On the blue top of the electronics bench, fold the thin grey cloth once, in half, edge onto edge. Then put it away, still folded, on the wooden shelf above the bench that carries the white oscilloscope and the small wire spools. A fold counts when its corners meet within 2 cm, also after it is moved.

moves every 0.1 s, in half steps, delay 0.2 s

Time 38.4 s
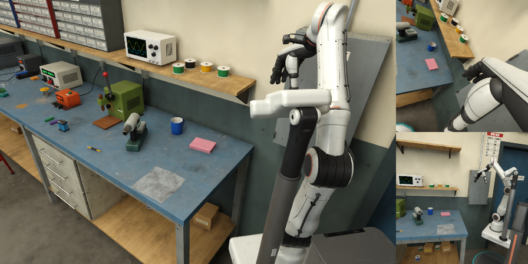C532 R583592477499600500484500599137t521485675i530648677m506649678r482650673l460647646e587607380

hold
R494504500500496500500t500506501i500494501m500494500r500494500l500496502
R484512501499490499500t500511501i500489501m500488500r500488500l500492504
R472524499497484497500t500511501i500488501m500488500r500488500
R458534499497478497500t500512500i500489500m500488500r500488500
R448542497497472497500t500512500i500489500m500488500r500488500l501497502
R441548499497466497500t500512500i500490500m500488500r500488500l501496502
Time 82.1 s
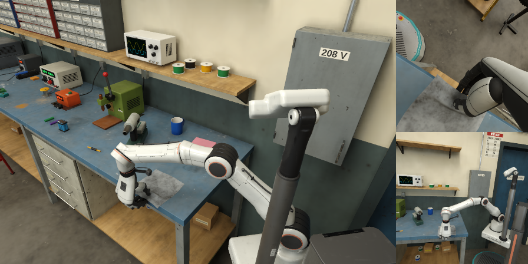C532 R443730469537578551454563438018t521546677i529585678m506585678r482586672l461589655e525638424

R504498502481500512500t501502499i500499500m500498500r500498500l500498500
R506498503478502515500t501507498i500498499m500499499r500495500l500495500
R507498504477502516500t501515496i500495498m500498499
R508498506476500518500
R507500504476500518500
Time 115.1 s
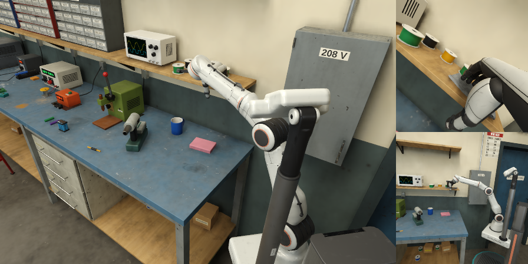C532 R521626568517589543533454582115t521498677i530634678m505635678r482635673l462634652e565615432

hold
R503502497
hold
R503500497
hold
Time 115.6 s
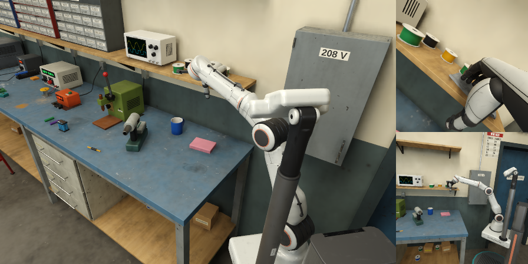C532 R521627568517589543533454582115t521498677i530634678m505635678r482635673l462634652e565615432

hold
hold
R504498499
R504500499
R503502497
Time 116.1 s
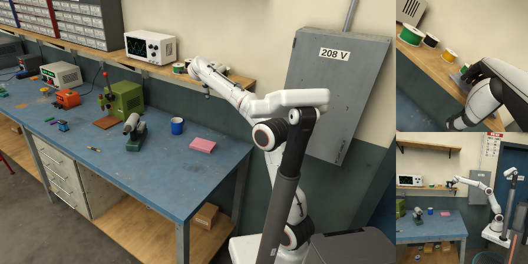C532 R521627568517589543533454582115t521498677i530634678m505635678r482635673l462634652e565615432

R503502497
hold
hold
R504498496
hold
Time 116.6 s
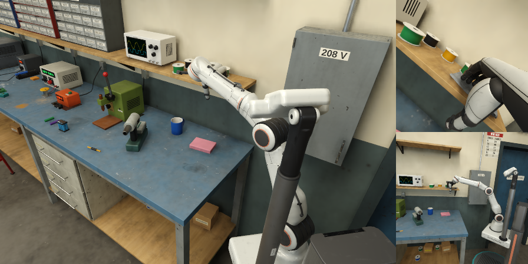C532 R521628568517589543533454582115t521498677i530634678m505635678r482635673l462634652e565615432

hold
hold
R503500497
R503502497
R503502497
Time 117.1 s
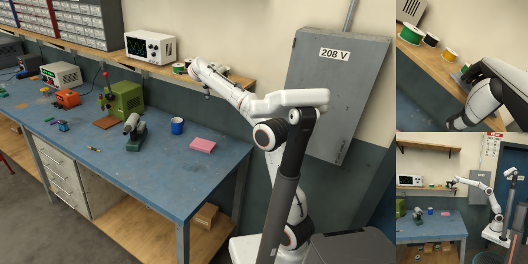C532 R521628568517589543533454582115t521498677i530634678m505635678r482635673l462634652e565615432

hold
hold
R504500499
hold
R503502497
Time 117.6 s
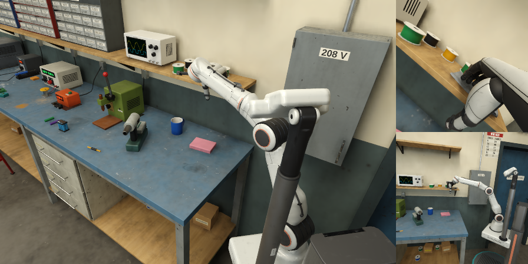C532 R521629568517589543533453582115t521498677i530635678m505635678r482635673l462634652e565614431

hold
hold
hold
R499500501
R491500508
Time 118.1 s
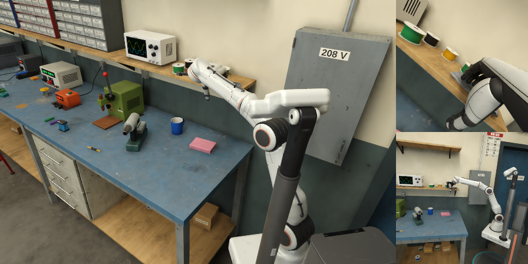C532 R521629568517588544533453582116t521498677i530635678m505635678r482635673l462634652e565614431

R486502511i500499500
R483502511m501499501
R481502512499498501500
R480502514i500498500m501498500
R483502514m500497500
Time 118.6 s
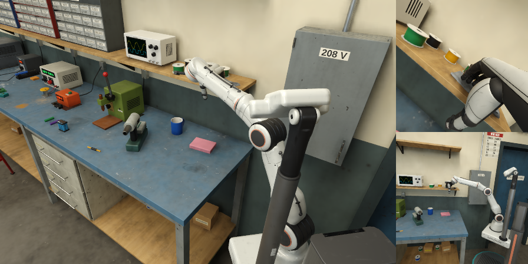C532 R517629571517588544533453582116t521498677i530635678m506636678r482635673l462634652e562617436

R486502511499500501500
R490502507m500497500
hold
hold
hold
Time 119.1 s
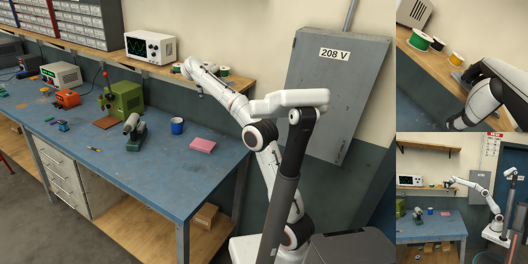C532 R513629574517588544533453582115t521498677i530634678m506635678r482635673l461634652e558621440

R502488496m500497500
R500472492i500499501
R503458483499496501500m500499500
R508452470500494500500i500501500m500501500
R514444456503490497500m500502500
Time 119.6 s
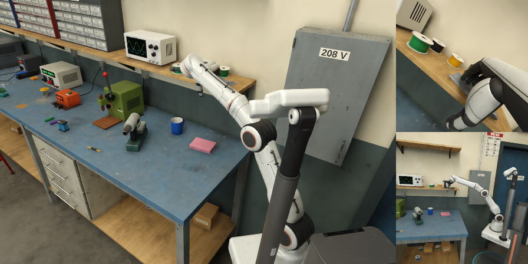C532 R513624572516589543532454583114t521498677i530634679m506633678r482635673l461634652e557622440

R520440445504488499500
R534442437503484500500
R548452437501480499500
R564462436500476500500
R574470438499474501500
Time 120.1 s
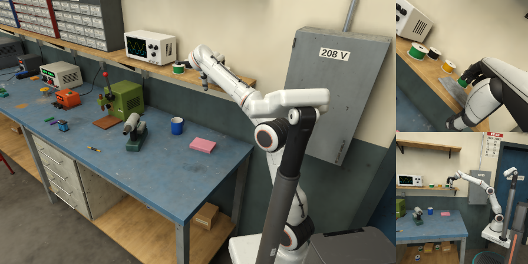C532 R520610558512587547520451585115t521498677i530635678m506634678r482635673l461634652e570611424

R584470434497472503500
R586470431496470501500
R588470433496472501500
R586472434496472501500
R579474441497474500500
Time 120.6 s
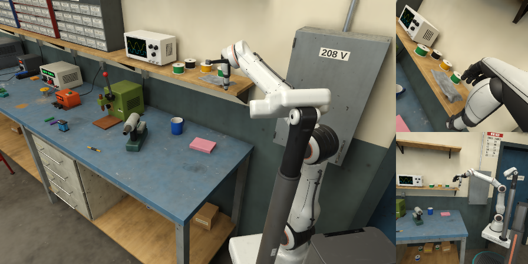C532 R540603541499588547496453588115t521498677i530635678m506634678r482635673l461634652e590605398

R566478451497478500500
R549484462497484500500
R530488474499490501500
R516494488
R507498496497498500500
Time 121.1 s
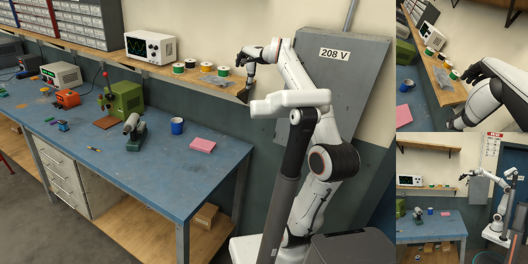C532 R555597529489588546479453586115t521498677i530635678m506634678r482635673l461634652e592606384

hold
hold
hold
hold
R500500500
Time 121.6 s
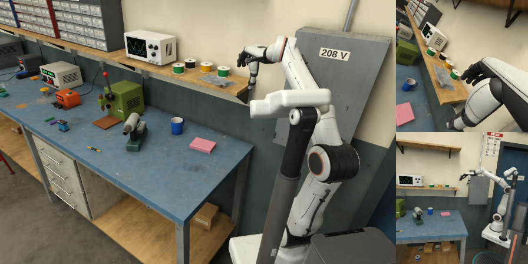C532 R556597528489589544478454586115t521498677i530635678m506634678r482635673l461634652e592606384

R500502500
hold
hold
hold
hold
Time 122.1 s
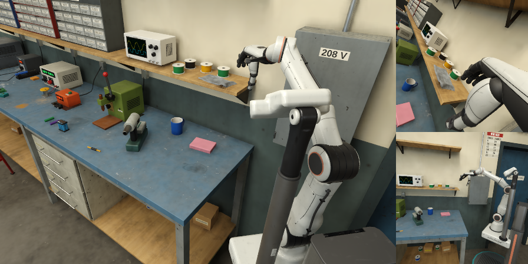C532 R556598528489589544479454586115t521498677i530635678m506634678r482635673l461634652e592606384

hold
hold
hold
hold
hold
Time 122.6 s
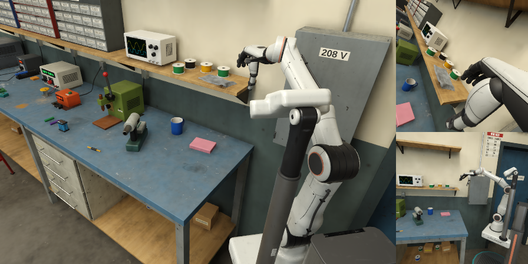C532 R556598528489589544479454586115t521498677i530635678m506634678r482635673l461634652e592606384

hold
hold
hold
hold
hold
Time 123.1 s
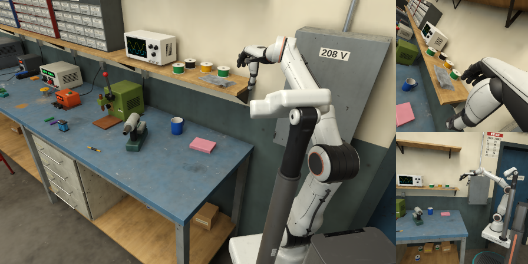C532 R556598528489589544479454586115t521498677i530635678m506634678r482635673l461634652e592606384

hold
hold
hold
hold
hold
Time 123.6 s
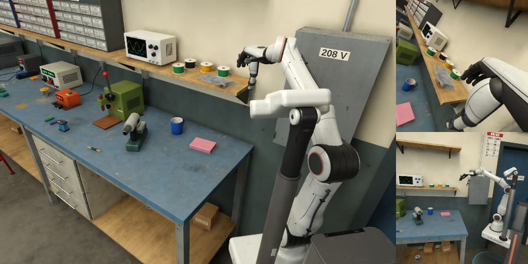C532 R556598528489589544479454586115t521498677i530635678m506634678r482635673l461634652e592606384

done
